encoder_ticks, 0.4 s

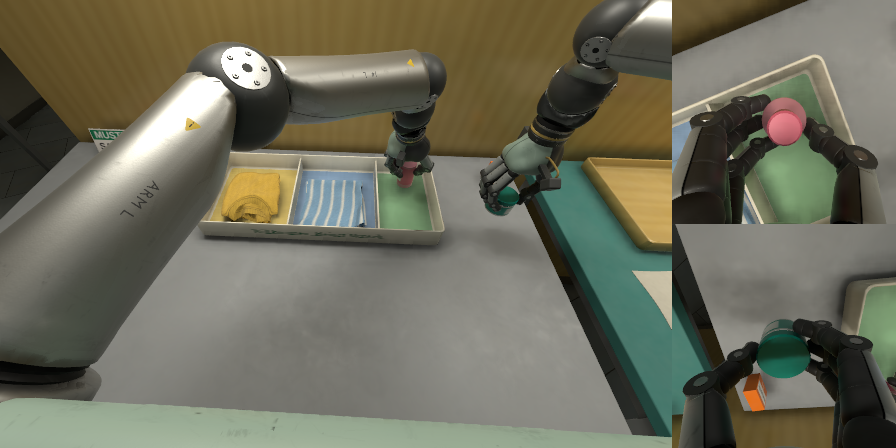R joints 122 46 -124 95 -78 21 45, 554 -330 127, -1 1 -100, 1 100 1, 47, tips 0 -33 145, 23 18 146, 0 31 147, -23 24 146. L joints 103 -16 -119 49 -54 14 -134, 697 -152 78, 36 -17 -92, -45 -89 0, 35, tips 0 26 145, 23 -22 147, 0 -27 146, -23 -9 146. Torso joints 660. Base. Head 3 52. Camera 131 1 560, 61 3 -79, 5 -100 0
3436,2567,634,3124,1159,2290,2562,47,0,-33,145,23,18,146,0,31,147,-23,24,146,3218,1870,695,2605,1430,2205,528,35,0,26,145,23,-22,147,0,-27,146,-23,-9,146,660,0,0,2048,2081,2639

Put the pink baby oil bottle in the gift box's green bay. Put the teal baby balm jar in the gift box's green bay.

3437,2567,634,3124,1159,2290,2562,32,0,-23,143,23,12,145,0,25,146,-23,18,145,3220,1873,696,2609,1430,2204,528,20,0,18,143,23,-15,145,0,-22,145,-23,-9,146,660,0,0,2048,2082,2639
